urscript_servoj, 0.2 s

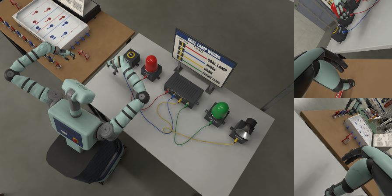R joints 117 47 -69 87 -89 74 141, 555 39 142, 5 0 -100, 9 100 1, 70, tips 13 -2 105, 18 80 105, 3 80 105. L joints 80 126 -55 115 159 -61 -25, 463 370 147, 9 -5 -99, -68 73 -10, 28, tips 13 -19 105, 18 -60 105, 3 -60 106. Torso joints 98. Base. Camera -34 -657 1526, 34 23 -91, 52 -86 -3
servoj([2.0455, 0.8146, -1.2114, 1.5260, -1.5511, 1.2977, 2.4575]) # right
rq_move(34) # right
set_thumb([0.013, -0.002, 0.105]) # right
set_index([0.018, 0.080, 0.105]) # right
set_middle([0.003, 0.080, 0.105]) # right
servoj([1.4003, 2.2066, -0.9671, 2.0102, 2.7738, -1.0693, -0.4387]) # left
rq_move(167) # left
set_thumb([0.013, -0.019, 0.105]) # left
set_index([0.018, -0.060, 0.105]) # left
set_middle([0.003, -0.060, 0.106]) # left
set_torso([0.098])
set_base([0.000, 0.000, 0.0000])

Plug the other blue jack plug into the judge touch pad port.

servoj([2.0525, 0.8337, -1.2003, 1.5951, -1.5553, 1.2927, 2.5193]) # right
set_index([0.017, 0.080, 0.105]) # right
servoj([1.3996, 2.2059, -0.9659, 2.0101, 2.7720, -1.0692, -0.4371]) # left
rq_move(166) # left
set_index([0.018, -0.059, 0.105]) # left
set_base([0.000, 0.000, -0.0001])
